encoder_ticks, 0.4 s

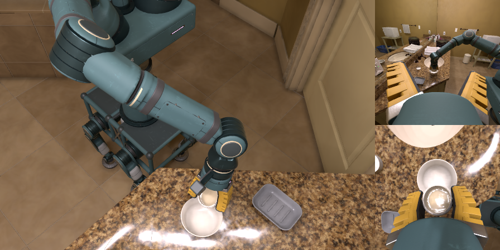R joints 24 60 32 82 99 -67 119, 651 -268 101, 8 -33 -94, -97 -25 0, 49. L joints 21 19 4 100 65 83 51, 541 195 470, 18 -98 -7, -98 -18 -11, 87. Torso joints 216. Camera 834 -550 890, -39 42 -82, 72 70 2
2321,2736,2415,2978,3179,1291,3401,49,2288,2267,2088,3181,2791,2996,2632,87,216

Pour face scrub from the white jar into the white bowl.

2377,2753,2478,2919,3300,1297,3356,40,2288,2267,2088,3181,2791,2996,2632,87,216
